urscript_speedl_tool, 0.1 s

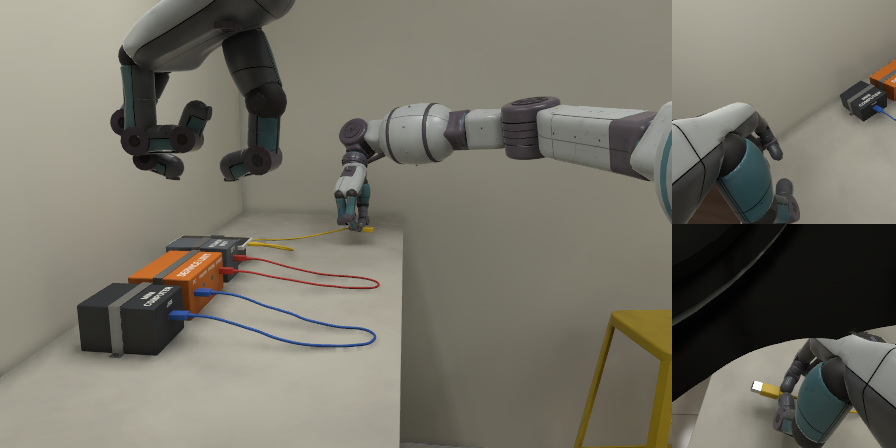R 54 307 1290, 14 98 -12, -48 -4 -88, 0, tips 24 46 133, 28 66 136, 9 55 87. L -106 63 433, 0 100 0, 99 0 -17, 16, tips 24 -32 133, 25 -84 135, 9 -54 93. Base. Camera 337, 0 22 98, 100 0 0

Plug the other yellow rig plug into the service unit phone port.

speedl(in_tool([0.066, 0.126, -0.092, -0.21, -0.08, 1.12]), a=5) # right
rq_move(255) # right
set_thumb([0.000, 0.000, 0.000]) # right
set_index([0.000, 0.000, 0.000]) # right
set_middle([0.000, 0.002, -0.013]) # right
speedl(in_tool([0.000, 0.000, 0.000, 0.00, 0.00, 0.00]), a=5) # left
rq_move(219) # left
set_thumb([0.000, 0.000, 0.000]) # left
set_index([0.000, 0.000, 0.000]) # left
set_middle([0.000, 0.000, 0.000]) # left
set_base([0.000, 0.000, 0.00])
